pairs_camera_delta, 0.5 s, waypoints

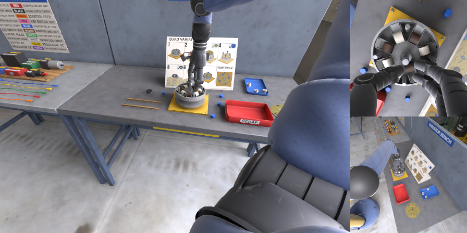R 104 -166 799, -2 76 65, -20 -64 74, 19, tips 0 -21 176, 15 21 178, -15 20 178. Base. Head -43 39. Camera 483, 0 -78 -63

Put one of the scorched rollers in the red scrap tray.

position x=+1 y=+1 z=+1 rotation rx=+0.1 ry=-0.1 rz=+0.1 grip=-8 thumb thumb_x=+0 thumb_y=+4 thumb_z=+1 index index_x=+0 index_y=-5 index_z=+0 middle middle_x=+0 middle_y=-5 middle_z=+0 | base forward=+0 left=+0 turn_left=+0.0
